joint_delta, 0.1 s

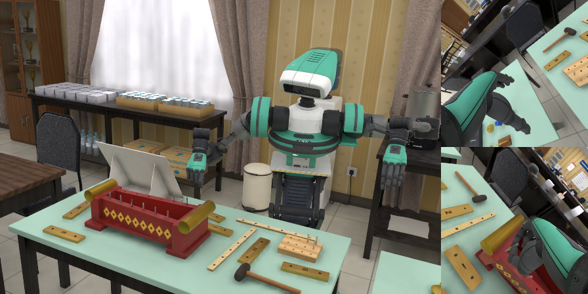R joints 2 44 27 124 53 -86 3, 445 -390 215, 5 2 -100, 99 9 6, 0, tips 18 37 106, 19 53 108, 7 44 65, -10 42 57, -22 41 53. L joints 59 92 -35 128 86 -68 25, 437 301 320, 0 0 -100, -97 24 0, 96, tips 15 12 123, 21 -106 124, 4 -106 125, -13 -107 122, -28 -104 102. Torso joints 231. Base. Camera 1902 -36 867, -94 -18 -30, -20 98 4

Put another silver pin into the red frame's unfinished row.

R490510558431528507433501t501504498i501496498m500500500r500500500l500500500 L500500500500499499500500 B500500500
